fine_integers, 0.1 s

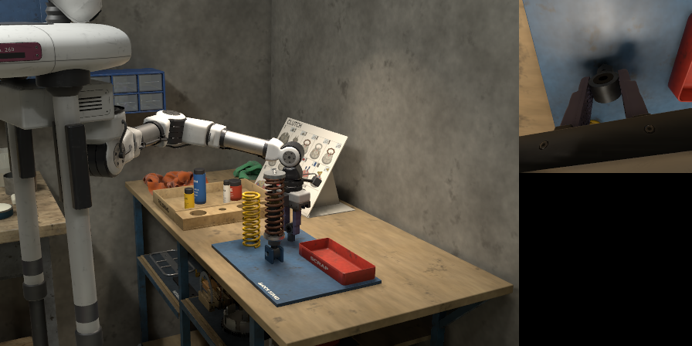R 790 -74 54, 1 0 -100, 1 -100 0, 31. Camera -361 -1325 675, 61 75 -26, 77 -64 0
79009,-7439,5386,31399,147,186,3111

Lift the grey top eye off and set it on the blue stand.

79003,-7447,4686,31467,143,281,4411
